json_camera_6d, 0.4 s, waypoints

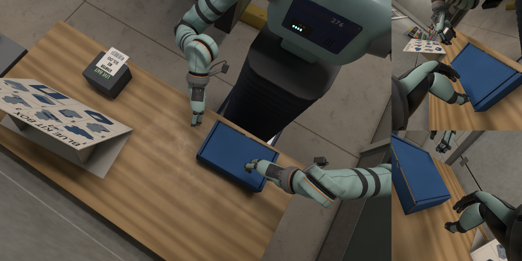R 3 -46 806, -10 43 90, -7 90 -44, 35, tips 13 16 105, 18 63 105, 4 64 105. L 184 122 740, -5 33 94, 87 48 -12, 44, tips 13 -10 105, 18 -67 106, 3 -67 105. Base. Camera 1732, 4 -30 -95
{"right": {"position": [0.003, -0.046, 0.806], "rotation": [0.992, 0.106, 0.064, -0.068, 0.898, -0.436], "gripper": 0.035, "thumb": [0.013, 0.016, 0.105], "index": [0.018, 0.063, 0.105], "middle": [0.004, 0.064, 0.105]}, "left": {"position": [0.184, 0.122, 0.740], "rotation": [0.490, -0.814, 0.311, 0.871, 0.476, -0.124], "gripper": 0.044, "thumb": [0.013, -0.010, 0.105], "index": [0.018, -0.067, 0.106], "middle": [0.003, -0.067, 0.105]}, "base": [0.000, 0.000, 0.000]}

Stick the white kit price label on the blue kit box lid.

{"right": {"position": [-0.090, -0.107, 0.823], "rotation": [0.969, 0.246, 0.029, -0.187, 0.805, -0.563], "gripper": 0.029, "thumb": [0.013, 0.020, 0.105], "index": [0.018, 0.058, 0.105], "middle": [0.004, 0.060, 0.105]}, "left": {"position": [0.185, 0.122, 0.740], "rotation": [0.505, -0.799, 0.326, 0.861, 0.493, -0.123], "gripper": 0.040, "thumb": [0.013, -0.013, 0.105], "index": [0.018, -0.065, 0.106], "middle": [0.003, -0.065, 0.105]}, "base": [0.000, 0.000, 0.000]}
